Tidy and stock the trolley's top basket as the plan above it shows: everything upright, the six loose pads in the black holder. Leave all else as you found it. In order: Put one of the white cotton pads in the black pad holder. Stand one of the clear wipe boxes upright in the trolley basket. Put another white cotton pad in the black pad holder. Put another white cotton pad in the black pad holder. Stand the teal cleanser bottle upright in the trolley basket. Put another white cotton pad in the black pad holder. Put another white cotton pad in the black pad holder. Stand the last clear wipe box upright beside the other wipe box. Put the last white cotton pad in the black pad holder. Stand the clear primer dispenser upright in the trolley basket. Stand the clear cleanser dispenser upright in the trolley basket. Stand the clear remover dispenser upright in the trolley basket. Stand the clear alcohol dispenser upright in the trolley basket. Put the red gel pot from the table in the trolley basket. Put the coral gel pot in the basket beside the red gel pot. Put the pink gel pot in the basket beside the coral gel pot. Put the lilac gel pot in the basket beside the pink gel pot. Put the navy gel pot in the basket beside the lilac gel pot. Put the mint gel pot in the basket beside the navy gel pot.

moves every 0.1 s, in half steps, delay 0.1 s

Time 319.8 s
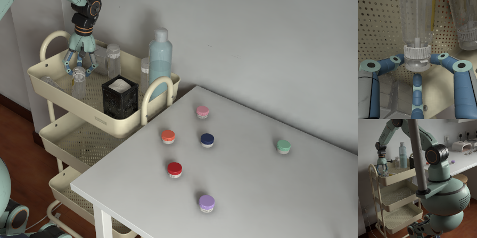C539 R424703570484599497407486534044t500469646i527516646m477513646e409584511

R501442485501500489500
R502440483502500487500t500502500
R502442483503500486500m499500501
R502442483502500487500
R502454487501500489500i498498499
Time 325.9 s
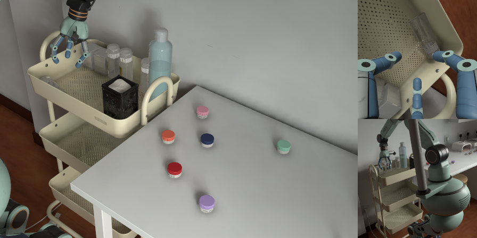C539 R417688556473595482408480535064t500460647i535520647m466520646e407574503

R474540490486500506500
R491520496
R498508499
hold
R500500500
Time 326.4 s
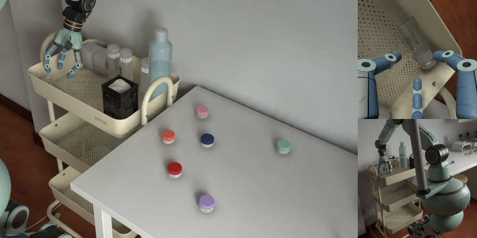C539 R411695553469591474409480537064t500460647i535520647m466520646e407580509

hold
R497506496
R495516493
R491528491
R488538488
R488538488
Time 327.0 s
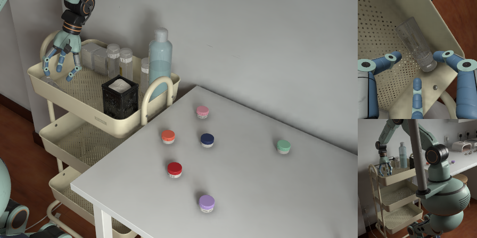C539 R410698552469591474409480537064t500460647i535520647m466520646e407581510

R489532490500502500500
R492522494
R495512497
hold
R498502499
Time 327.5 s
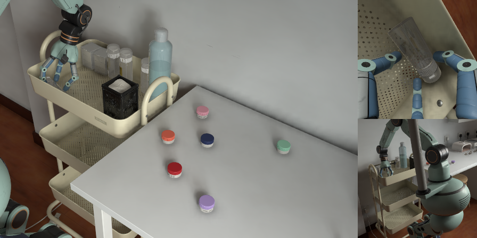C539 R408706550469591474410480538064t500460647i535520647m466520646e407584512

R500500500t500506500i494497500m505497500
Rt500513500i489494500m510494500
Rt500513500i489494500m510494500
Rt500505500i496498500m504498500
Rt500501498i496497498m501500499
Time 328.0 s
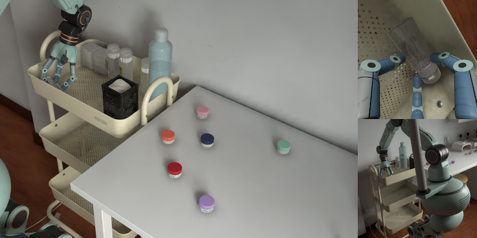C539 R408706550469591474410480538048t500469647i529517647m473515646e407584512

Rt500501498i495497497m501500498
Rt500506498i491494497m505497498
hold
hold
hold
hold
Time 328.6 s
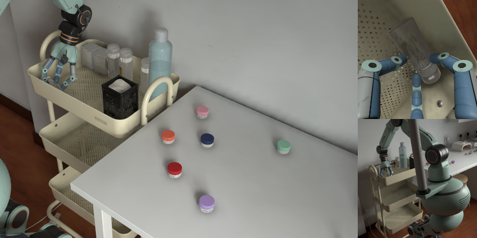C539 R408706550469591474410480538043t500471646i528517647m476512645e407584512

R509502500500506500500m503500500
R520502501500516500500
R535500501500530500500
R550502502500542500500
R557504501500546500500
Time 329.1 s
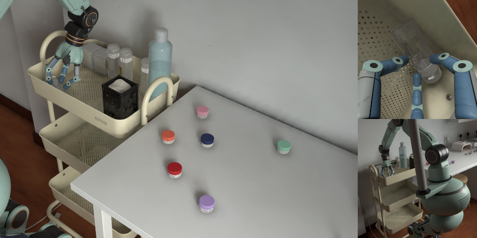C539 R413705550465591479417479552040t500474645i527518647m478512645e410584511

R555506500501546498500
R542506501501536498500
R526508502499522497500
hold
R504510500
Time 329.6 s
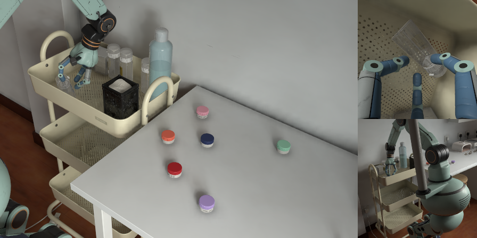C539 R423705551459591491437479575040t500475645i529519646m479512645e417584507

hold
R500500500500500500500
hold
hold
Rt500502500i496496500m502499500
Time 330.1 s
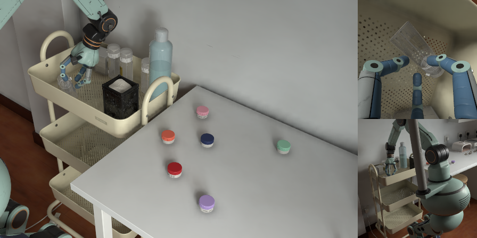C539 R423704551458590491437478575035t500475645i522515645m479512645e417585507

hold
R500504500
R504498500t500502500i497496500m502499500
R508488502
R511476505503496499500t500498500i501499500m498501500
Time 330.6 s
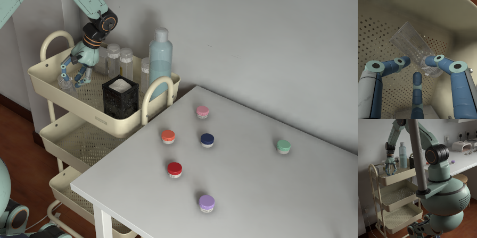C539 R424703551458590491437479575029t500478645i520512645m481511645e417584506

R510472507507490499500t500490501i509505501m491505501
R502480510513484500500t500484501i514508501m486508501
R491490513519478503500t500486501i513508501m487507501
R486494515521474502500i508505501
R484498514521474502500
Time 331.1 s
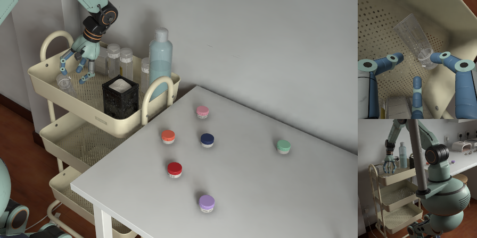C539 R424698554459591495428471563058t500463646i532518646m469518646e416581505

R484498514522474500500
R484500514522472500500
R484498514522472500500
R484498514522474500500
R484498514521474497500
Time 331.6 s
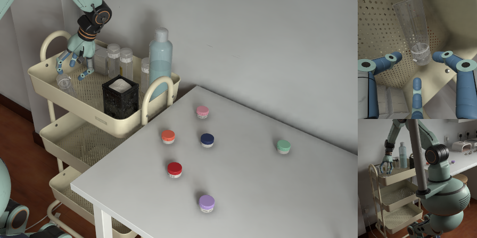C539 R420698558460591504415461535062t500461646i534519647m466519646e414579504

R487500514521476497500
R490500511516482499500
R492500507510488498500
R496498505505492498500
hold
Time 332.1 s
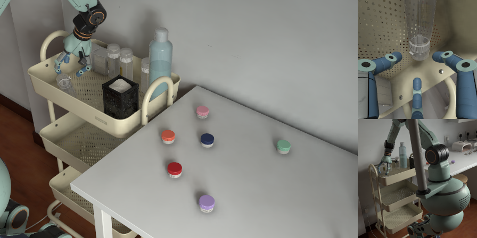C539 R417698562460591510410459514062t500461646i534519647m466519646e412577504

R500500500
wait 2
R497506501
R493514501
R486526502
R479536503
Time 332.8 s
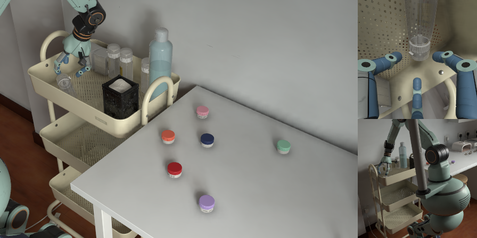C539 R416699562460591510410459513062t500461646i534519647m466519646e412578504

R479538503
R485532504
R490524502
R493514501
hold
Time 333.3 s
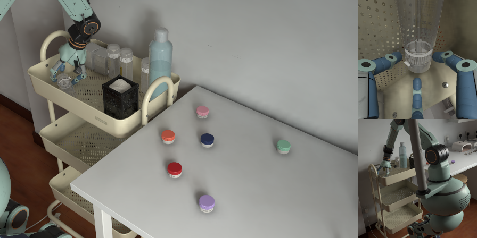C539 R412708563460591510410459513062t500461646i534519647m466519646e412583508

hold
hold
Rt500510501i495497500m509495501
R500502500
Rt500505500i495497500m504498500
Rt500502499i499499499m502499499
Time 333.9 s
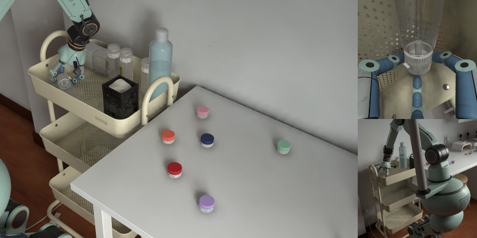C539 R411708563461591510409460513051t500468647i531518647m472516647e412583508

R500500500t500504498i495497498m504498498
Ri496497499
Rt500504499
hold
hold
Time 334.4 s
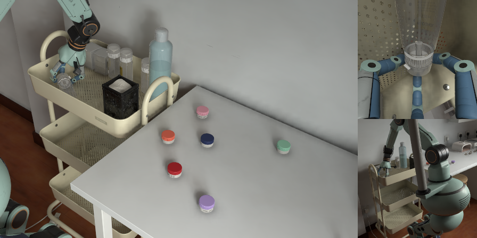C539 R411708563460591510410459513045t500470646i529518647m477513645e412583508

R500492500t500502500i498496499
R500484500i498497499m499501501
R500472500499500497500
R499462497495498493500t500502499i499498499
R499452493486496482500
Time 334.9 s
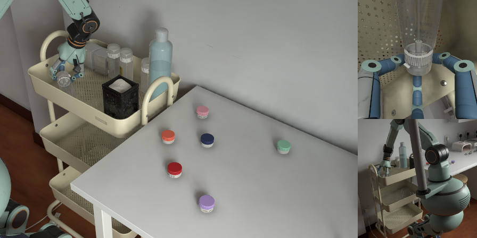C539 R411705563461592510409460513045t500470647i529518647m476514646e411581507

R500446491481494471500m499500500
R498444490476494462500t500501500
R501446489474494458500
R501446489474492458500
R501448489475492461500
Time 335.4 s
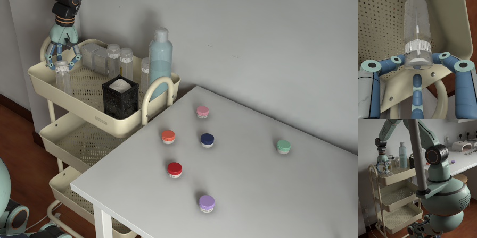C539 R412691560487599492402488513045t500470646i529517646m475514646e400571504

R501458494480494468500t500501500
R500474496486498478500t500501500i499500500
R501488498i497499501
hold
Rt500501500i499500500m501500500
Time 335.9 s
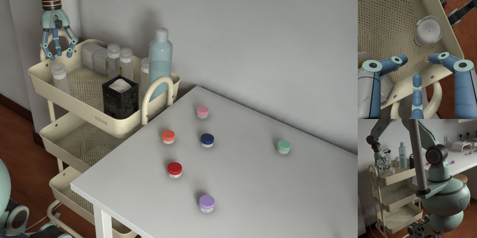C539 R413682558511597477401514509043t500472646i528516646m475514646e393569504

Rt500499500i499500500m500501500
R500500500i499499500
hold
hold
hold
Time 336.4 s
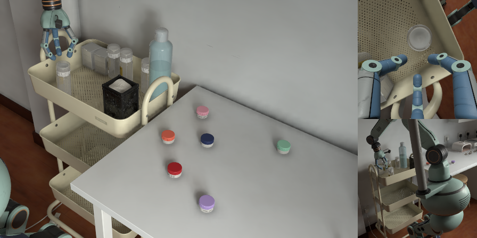C539 R413682558511597477401513509043t500471646i526515646m475515646e394569504

hold
hold
hold
hold
hold
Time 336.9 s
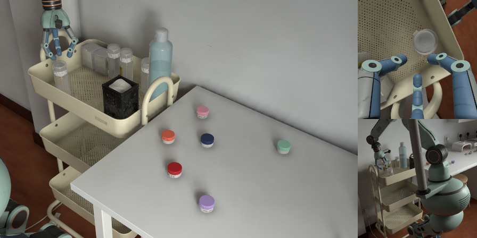C539 R413682558511597477401513509042t500471646i525514647m475515646e394569504

hold
hold
hold
hold
hold
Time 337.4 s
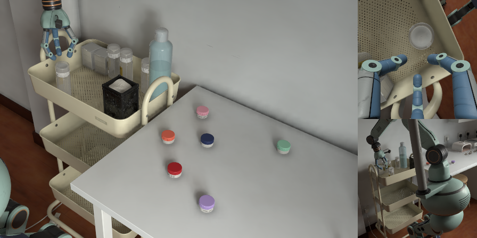C539 R413682558511597477401513509042t500471646i525514647m475515646e394569504

hold
hold
hold
hold
hold
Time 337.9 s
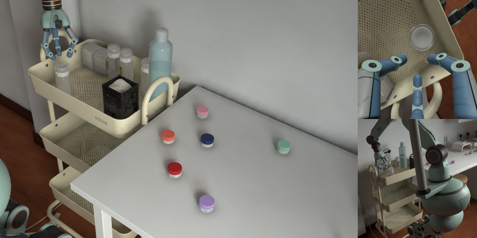C539 R413682558511597477401513509042t500471646i525514647m475515646e394569504

hold
hold
hold
hold
hold
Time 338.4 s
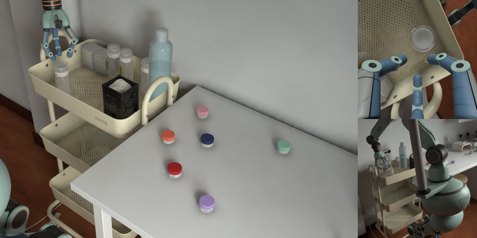C539 R413682558511597477401513509042t500471646i525514647m475515646e394569504

R501498498504512497500t500497500i503502500m497501500
R503496495507526495500t500490500i508505500m491505500
R506492487510544494500i508505500
R509490487513562491500
R510490485516572490500
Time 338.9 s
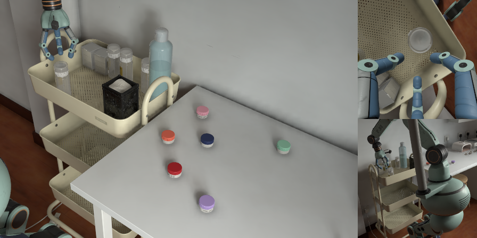C539 R413681556510597479405516528057t500463646i531518647m469518646e394567502

R508490484515572492500
R509488482514574494500
R509488482514574494500
R509488482513576495500
R511488483511574496500
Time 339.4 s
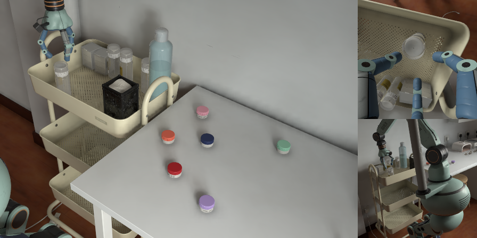C539 R416678552506599488447513584062t500461646i534519647m466520646e395561494

R510490485511576496500
R510490485512576499500
R508488484511574501500
R508490484508568502500
R506492487508554502500
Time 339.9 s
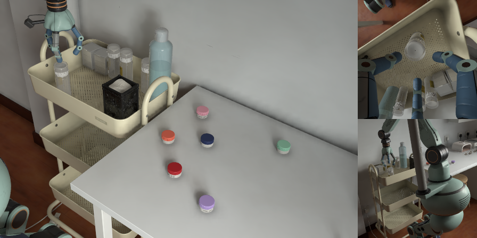C539 R418675548501600496514504599062t500461646i534519647m466520646e396557487

R504496491504536500500
R503498495502518501500
hold
R500500500500500500500
hold
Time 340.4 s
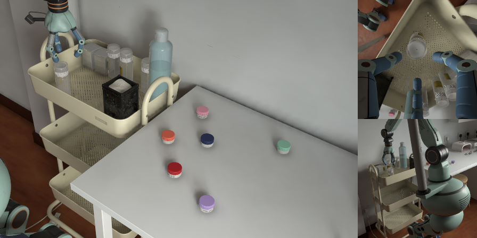C539 R419674546500600500542500591062t500461646i534519647m466520646e396555484

hold
R500508500
R501518498
R502530496
R504540497
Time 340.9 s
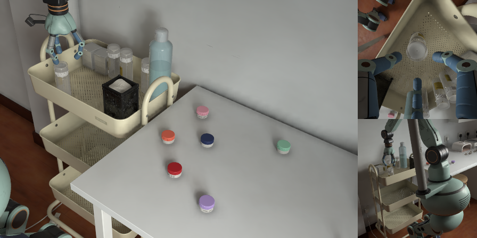C539 R419677546500600500542500591062t500461646i534519647m466520646e396555485

R501542498500502500500
R500536500
R500524500
R500514500
hold
